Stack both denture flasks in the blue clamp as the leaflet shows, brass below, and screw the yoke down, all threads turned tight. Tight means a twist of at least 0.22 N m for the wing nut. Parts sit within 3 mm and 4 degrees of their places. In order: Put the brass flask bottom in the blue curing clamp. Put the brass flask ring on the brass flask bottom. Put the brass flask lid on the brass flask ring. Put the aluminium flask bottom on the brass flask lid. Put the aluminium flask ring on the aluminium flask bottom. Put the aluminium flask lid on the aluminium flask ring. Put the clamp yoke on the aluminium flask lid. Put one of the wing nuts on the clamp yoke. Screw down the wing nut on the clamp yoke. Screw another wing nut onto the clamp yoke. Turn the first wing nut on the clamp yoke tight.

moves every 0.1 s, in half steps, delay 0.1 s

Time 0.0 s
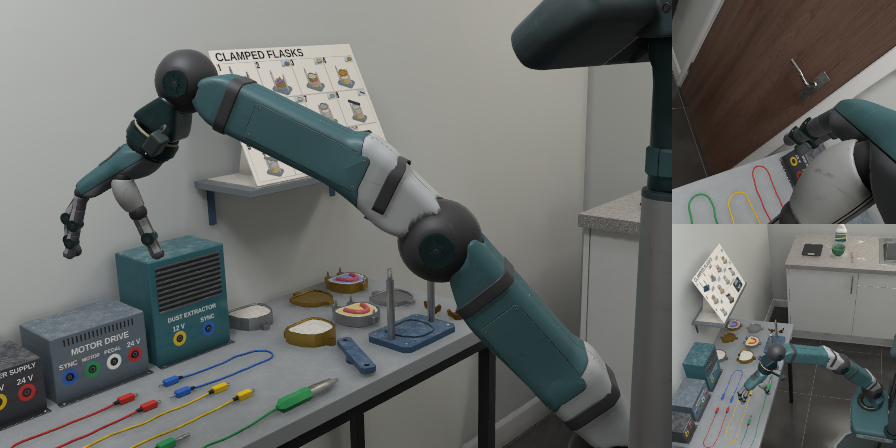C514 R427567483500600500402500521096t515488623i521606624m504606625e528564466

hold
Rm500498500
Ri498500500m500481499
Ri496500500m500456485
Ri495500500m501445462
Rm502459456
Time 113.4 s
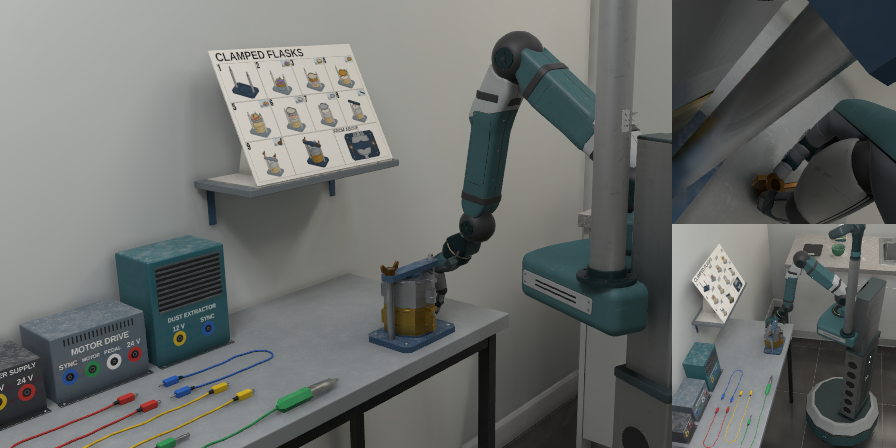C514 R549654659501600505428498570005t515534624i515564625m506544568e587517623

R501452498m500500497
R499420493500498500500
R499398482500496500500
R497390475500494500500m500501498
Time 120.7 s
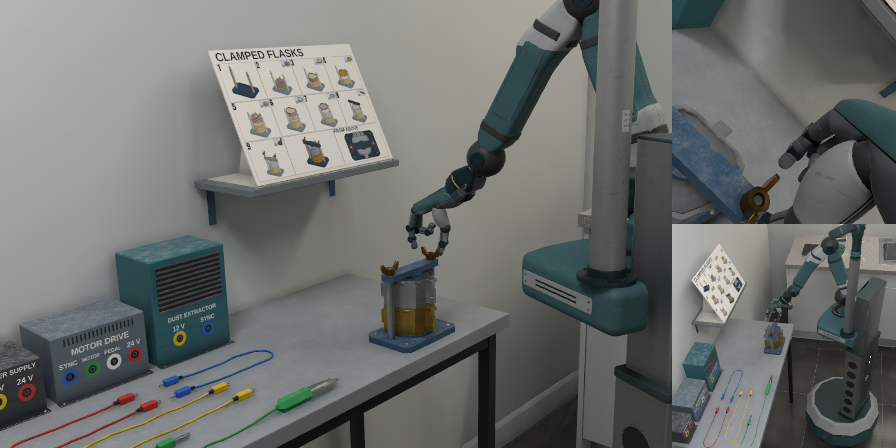C514 R545614641493600506423491563029t513517624i515578625m506544574e611491591

R451500512t502499501
R468500534498502499500t503501501
R491500548500508500500t502503501
R517500546500512500500t500505500
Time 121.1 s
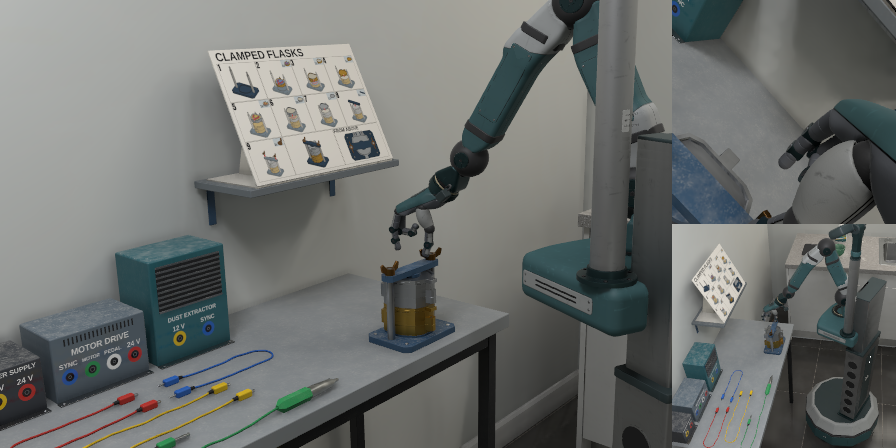C514 R535614642494600505420492559035t516511625i515578625m506544574e607493594

R540502534500512500500
R549500508502508501500t497503499
R547500485
R531500463500498500500t496499500
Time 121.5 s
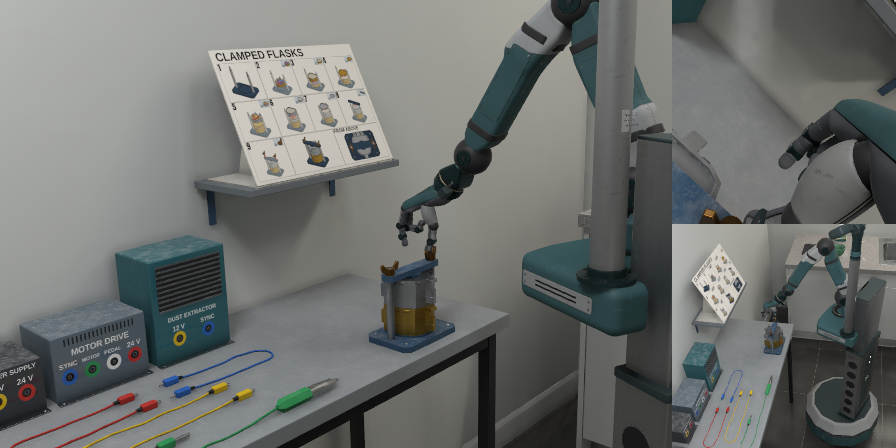C514 R541614648494600505425492565029t518517625i515578625m506544574e609493595

R511502453500492500500
R491502459500490500500t498496500
R482502475500492500500t500496500
R485500489t501497500
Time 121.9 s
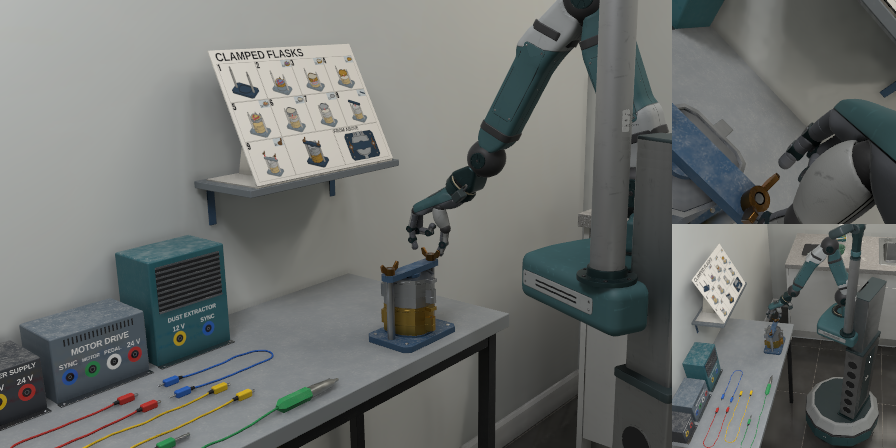C514 R544614640493600506422491562029t513517624i515578625m506544574e612491591

Rt502498500
Rt503500500
Rt503500500
Rt503501500
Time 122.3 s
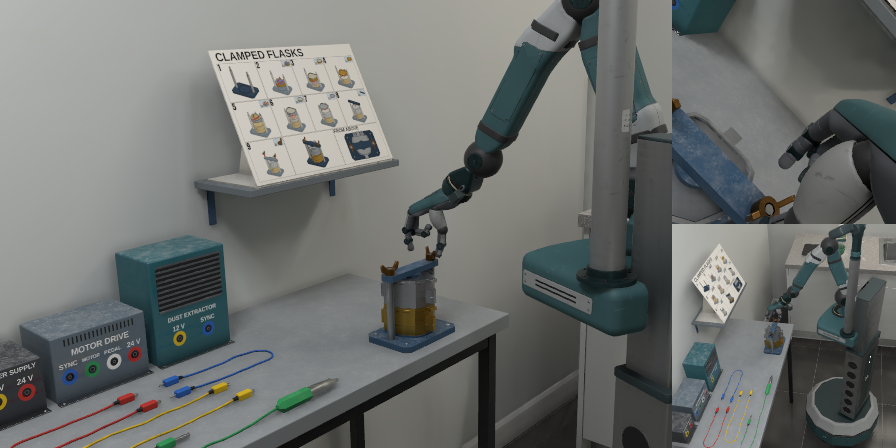C514 R543614639493600505421491561033t513513624i515578625m506544574e611492591

Rt503501500
Rt503502500
R496500500500498500500
R489500500
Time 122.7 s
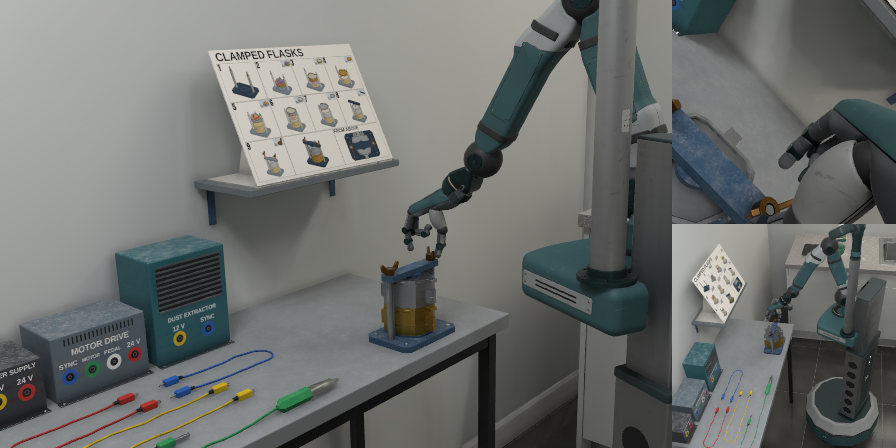C514 R543614639493600505421491561032t515514624i515578625m506544574e611492591

R487500499500498500500t502502500
R487500499500498500500t502503501
R489500500
R489500500t502504500
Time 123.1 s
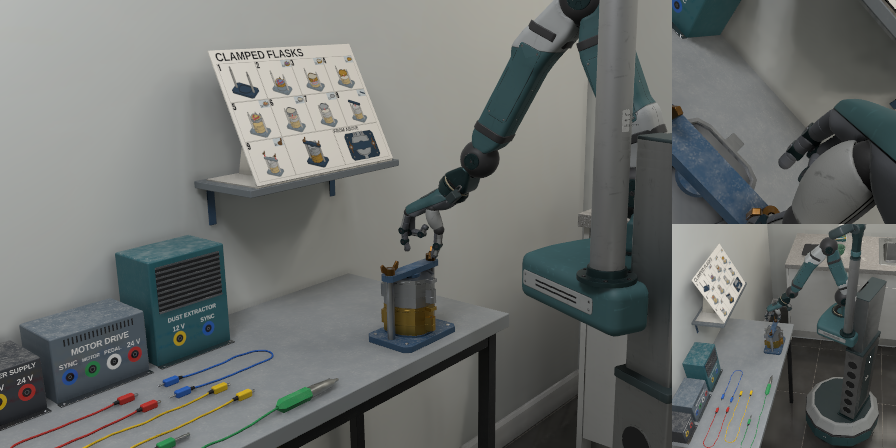C514 R541614639493600505420492560033t515513624i515578625m506544574e610492591

R488500502500498500500t502505500
R488500503
R487500505t502505500
R487500505t502506499
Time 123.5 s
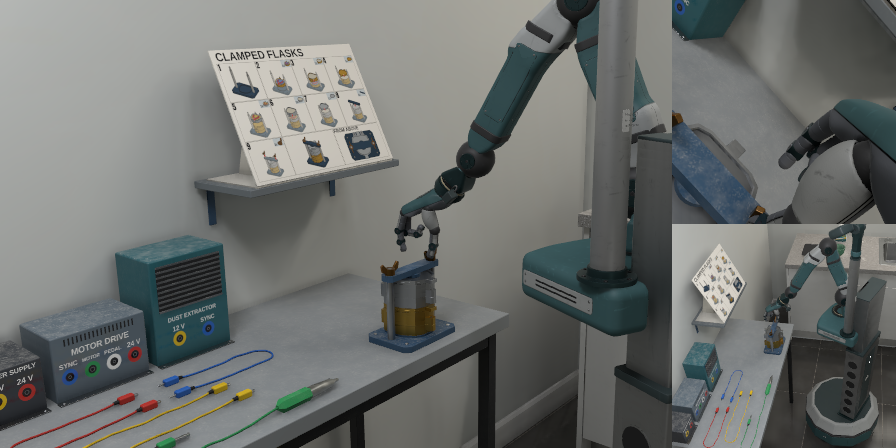C514 R539614639494600505419492559033t515513625i515578625m506544574e609492592

R489500506
R488500508t502508499
R486500512
R487498514t501512499
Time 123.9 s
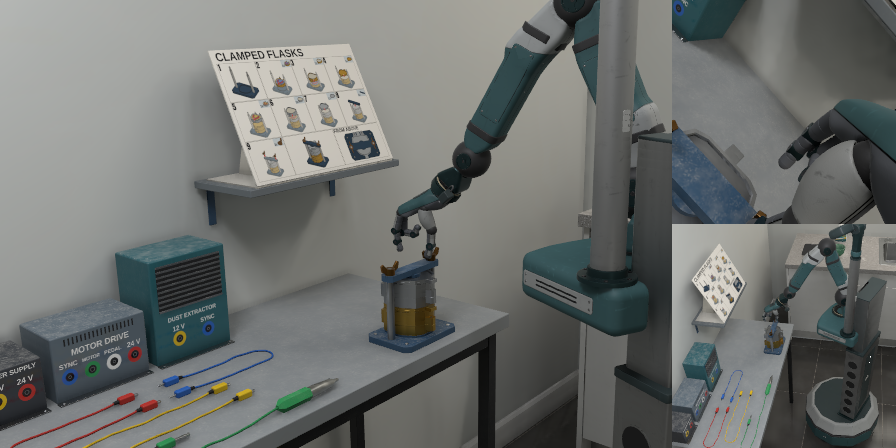C514 R537614640494600505419492559035t515510625i515578625m506544574e607493593

R487498514500502500500t501515499
R489500517t500518499
R490500518501502503500t500521499
R498502499500500500500t499524499
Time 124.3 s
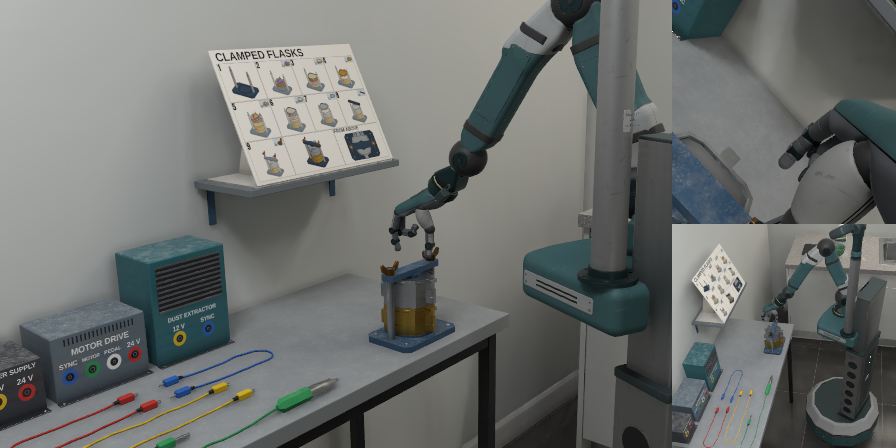C514 R536614641495600504420493559042t518504624i515578625m506544574e606493594

Rt497527498
Rt497527497
R493500506t498526497
Rt498526496
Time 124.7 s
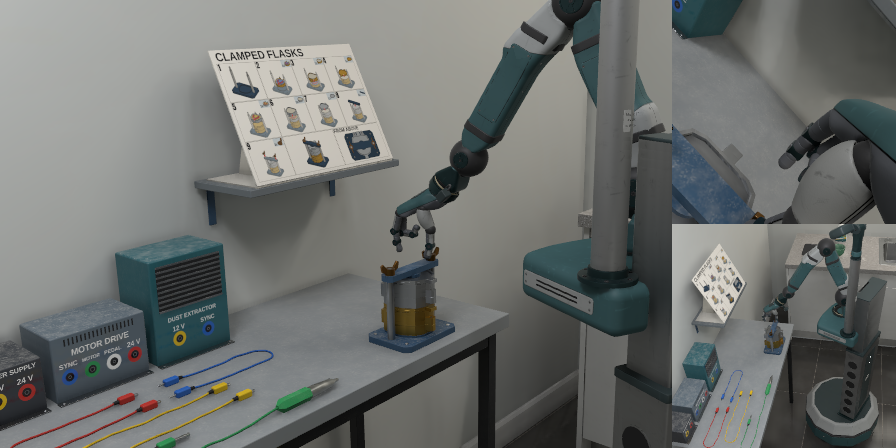C514 R537614640495600503420494559037t517509625i515578625m506544574e607493593

Rt498527496
R490500509t498527496
R486500512t497527496
R486500513t497528495
Rt497529495
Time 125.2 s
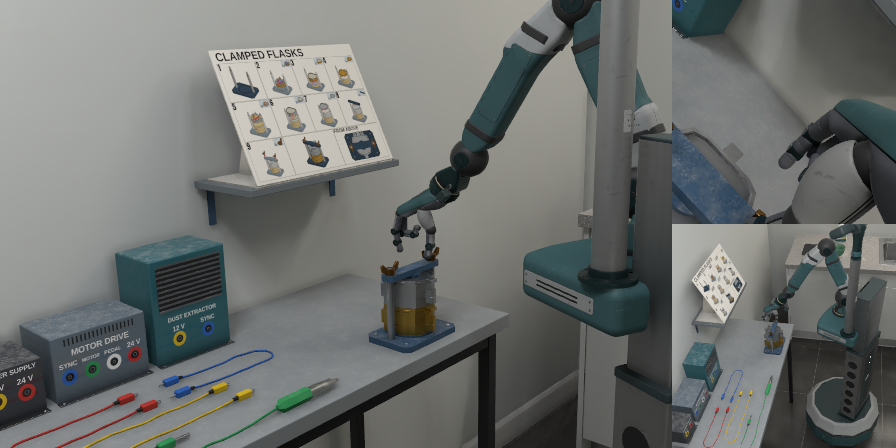C514 R537614640495600503420494559035t517511625i515578625m506544574e607493594

Rt497530494
Rt496531494
Rt496532494
Rt496532493
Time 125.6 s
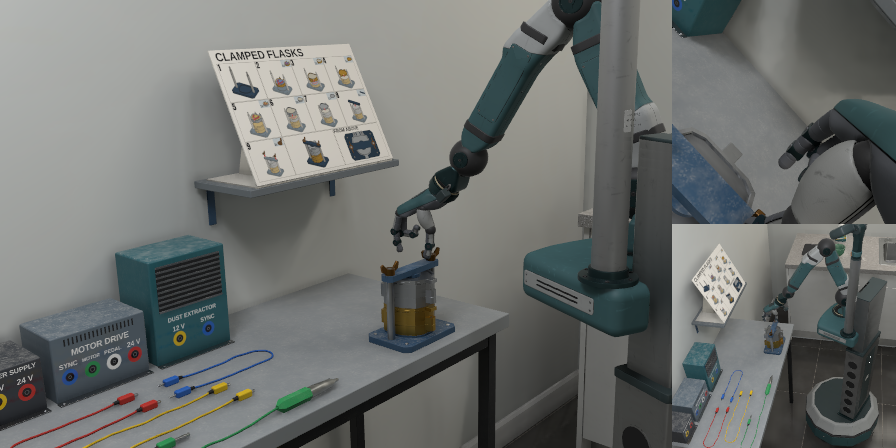C514 R537615640496600503420495560035t517511625i515578625m506544574e607493594

R490496509t495533493
R500488496t495534493
R506476485503498503500
R500460480501494503500t495531492
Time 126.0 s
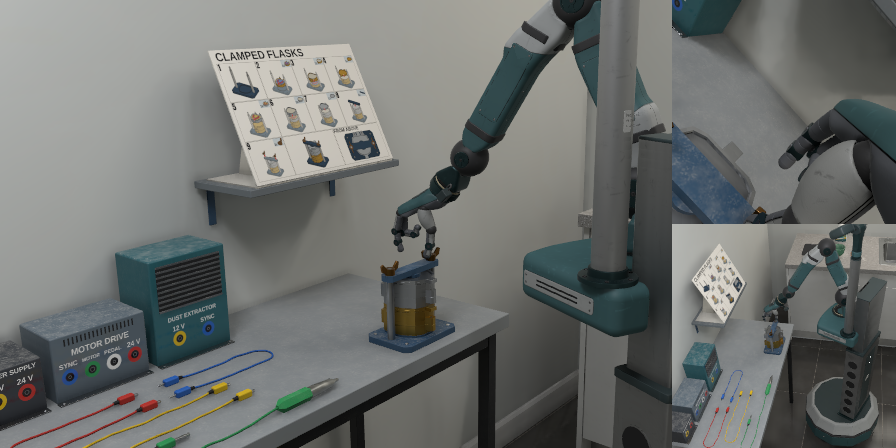C514 R538614640496600503420495560031t516515625i515578625m506544574e608493593

R481454479502492501500t497525493
R450470468500486500500t501508497
R429488457500482500500t503480505
R417496450500480500500t503474506
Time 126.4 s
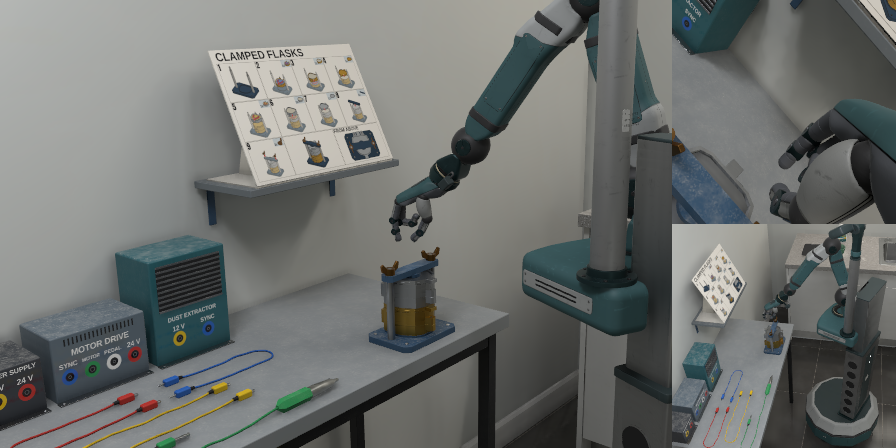C514 R536607636494600504418493556003t512543618i515578625m506544574e612491588

R418502448500480500500t502479504
R432512456499484502500t501489501
R449524466499490502500
R474536480499494502500
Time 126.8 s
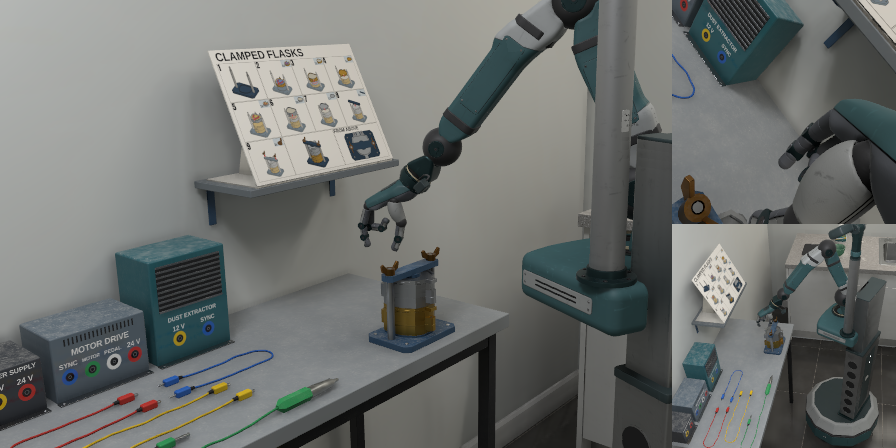C514 R518607626494600503410493543029t514517624i515578625m506544574e604493589

R493540491
R502528496
hold
hold
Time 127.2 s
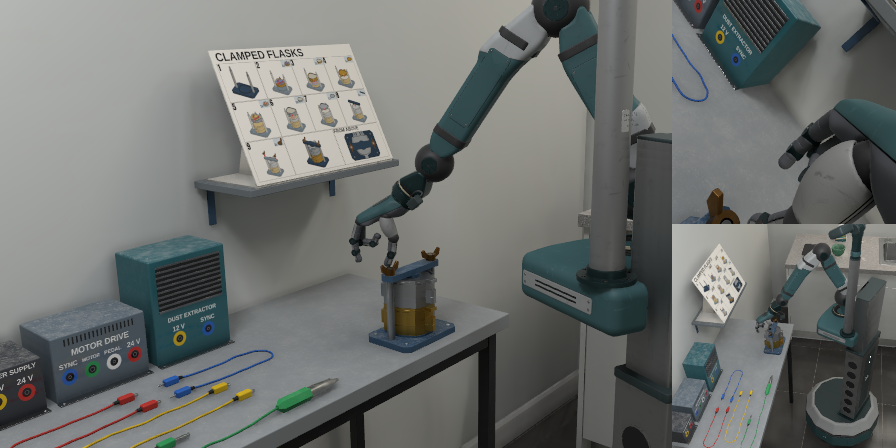C514 R515614624494600503409493541030t515515624i515578625m506544574e598496591

hold
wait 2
R503498499
R507498499
R512500498
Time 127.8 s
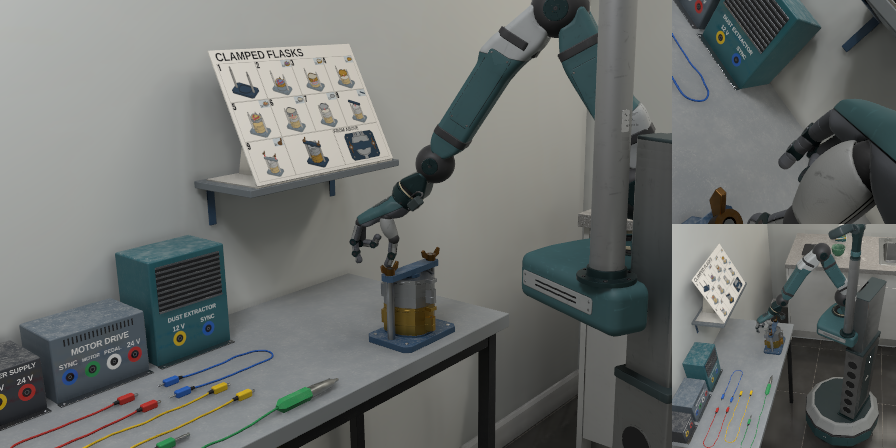C514 R515614623493600503409493541030t515515624i515578625m506544574e598496591

R514500497
R512500497
R512500497
R510500496t500498501
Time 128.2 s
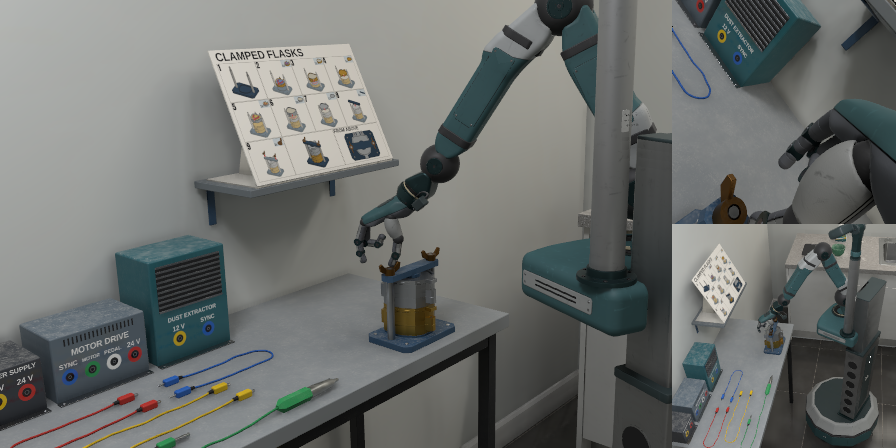C514 R518614623493600503409493541029t515517624i515578625m506544574e599495590

R511500494
R510500491t500497501
R509500489
R507500488t501496500
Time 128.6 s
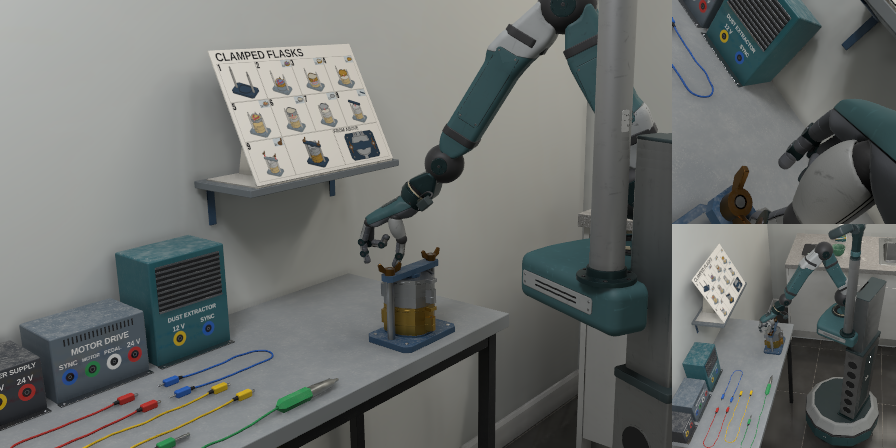C514 R519614622493600503409493541029t514517625i515578625m506544574e600495589

R507500488501498498500
R505500487501498498500t503495500
R504500486500498500500
R502500486500498500500t504494500
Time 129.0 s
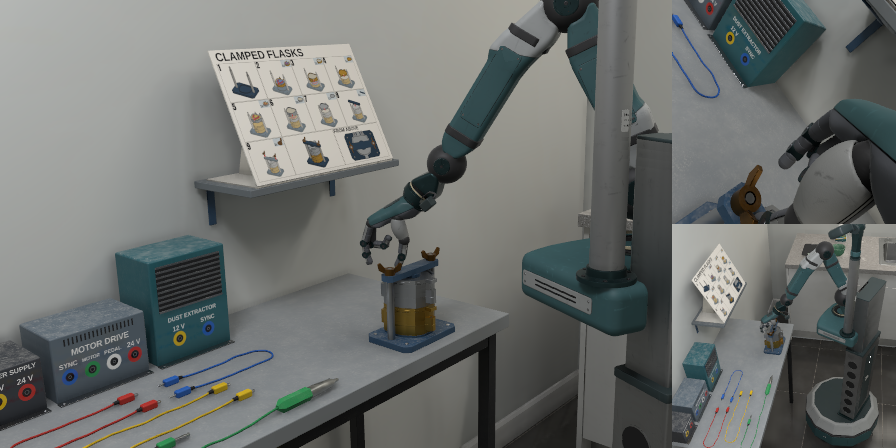C514 R520614619494600503408493540028t512518624i515578625m506544574e601494589

R502500486500498500500t506493500
R500500485500498500500t508493500
R497500486500498500500t510492501
R502498501500500500500t513492501
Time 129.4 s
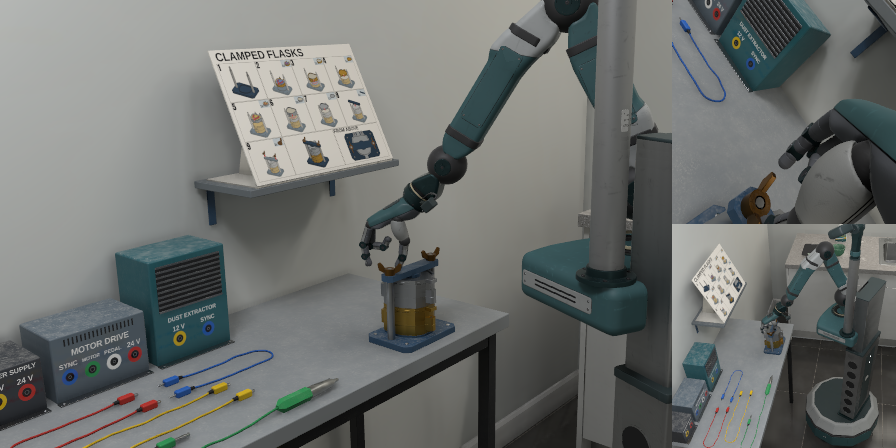C514 R520614617493600503408493537028t507518623i515578625m506544574e601494588

Rt516492501
Rt517493501
Rt517493501
Rt518493500
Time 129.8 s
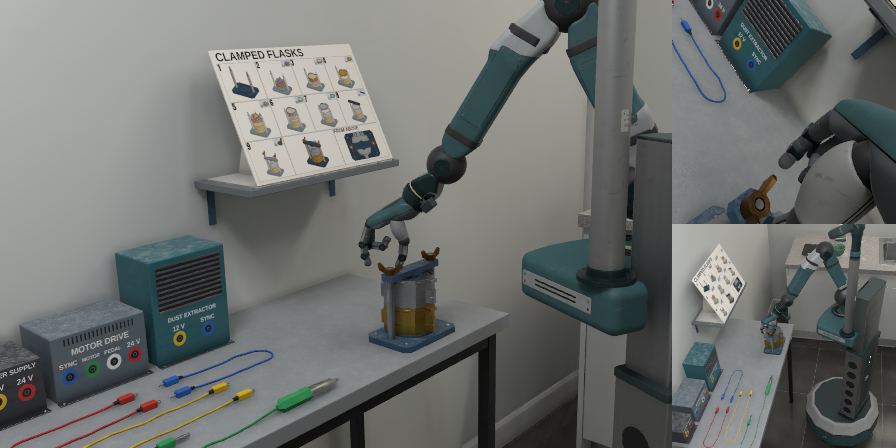C514 R520614617493600503407493537030t509516624i515578625m506544574e601494588

Rt519494500
R504500500t520494500
Rt521494500
R503500499t522494500
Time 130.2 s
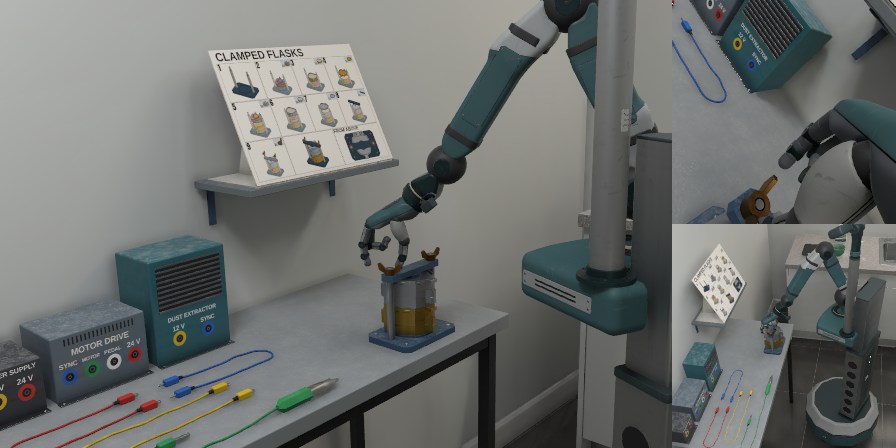C514 R520614617493600503407493537031t510515624i515578625m506544574e601494588

Rt523494500
Rt524494500
Rt525495500
Rt526496500
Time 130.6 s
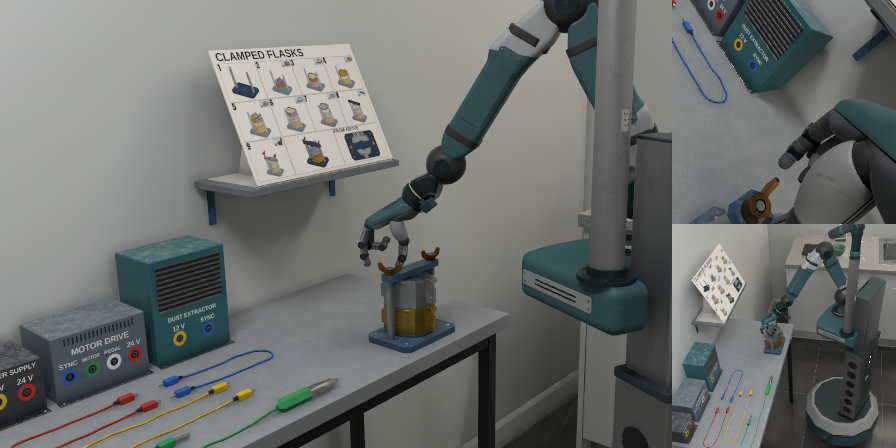C514 R519614617493600503407493536032t510514624i515578625m506544574e601494588

Rt527496499
hold
Rt527497499
R507496503t528497499
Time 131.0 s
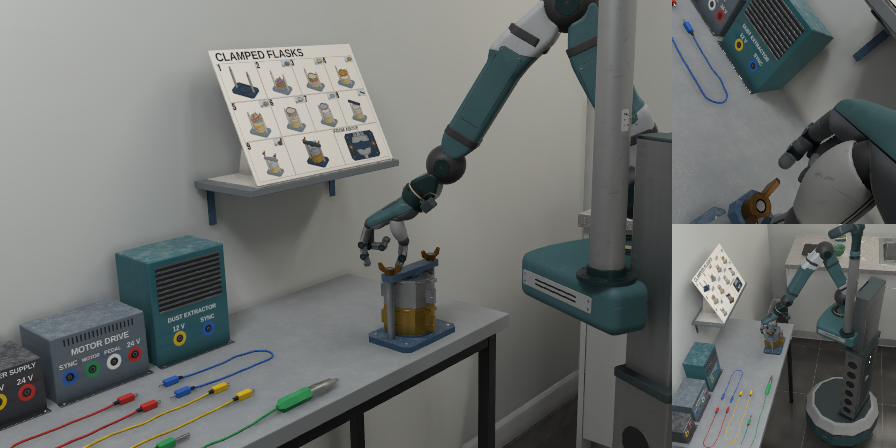C514 R519614617493600503407493536032t510514624i515578625m506544574e601494588

R509482515500508500500
R514464530499510497500t528497499
R529444534501508492500t526498498
R545432532503502484500t521501498
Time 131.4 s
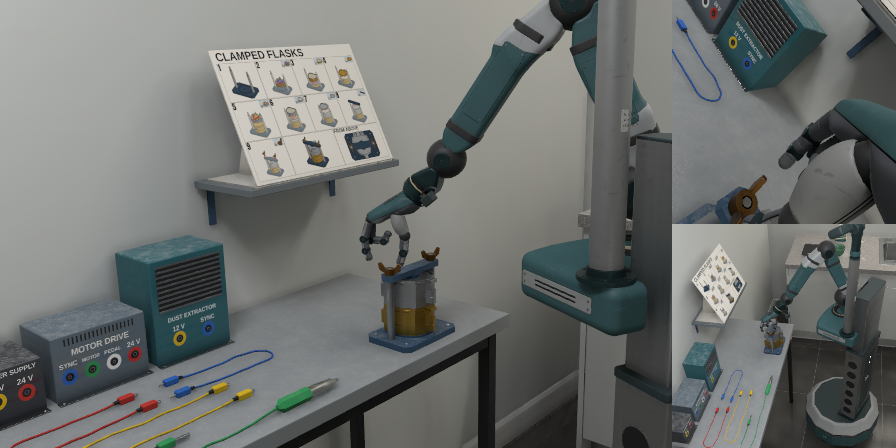C514 R521610619495600503408494538035t525511625i515578625m506544574e603493587

R563436535503498477500t496503500
R575442538502496470500t483503502
R580446536500494470500t482502501
R581446534500492470500t487502500
